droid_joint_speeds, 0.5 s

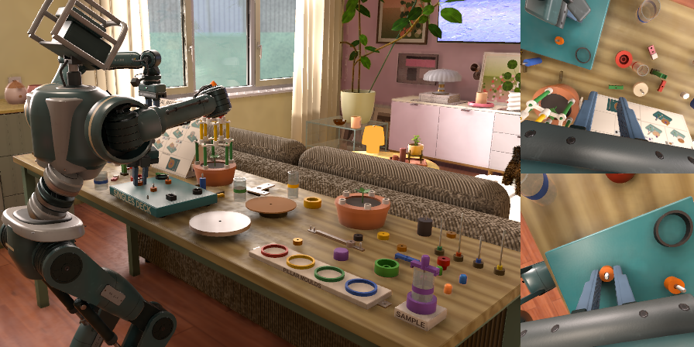R joints 100 3 -107 117 -97 59 36, 275 97 54, 4 25 -97, 99 -17 0, 21. L joints 129 48 -110 107 -63 92 -122, 411 209 252, 0 1 -100, -4 100 1, 32. Torso joints 290. Base. Camera -631 -1468 562, 66 70 -26, 73 -69 0

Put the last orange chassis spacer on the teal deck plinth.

[0.01, 0.01, 0.01, 0.01, 0.00, 0.00, 0.01, 0.58, 0.00, 0.00, 0.00, 0.00, 0.00, 0.00, 0.00, 0.71, 0.000, 0.000, 0.000, 0.000]
